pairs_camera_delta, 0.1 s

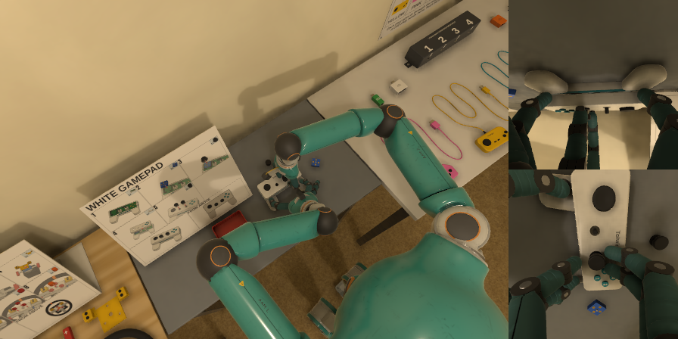R 105 28 1002, 8 38 92, -55 -76 35, 26, tips 0 -22 145, 12 21 147, -12 21 146. L 114 77 1009, -30 -25 92, -88 44 -16, 126, tips 0 62 145, 12 -104 128, -12 -58 146. Base. Camera 995, -9 -38 -92

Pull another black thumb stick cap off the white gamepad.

R: position x=+0 y=+0 z=+1 grip=-8 thumb thumb_x=+0 thumb_y=+3 thumb_z=+0 index index_x=+0 index_y=-4 index_z=+0 middle middle_x=+0 middle_y=-3 middle_z=+0 | L: position x=+1 y=+6 z=+9 rotation rx=-1.2 ry=+0.4 rz=-0.1 grip=-2 thumb thumb_x=+0 thumb_y=-3 thumb_z=+1 index index_x=+0 index_y=+0 index_z=+0 middle middle_x=+0 middle_y=-1 middle_z=+0 | base forward=+0 left=+0 turn_left=+0.0
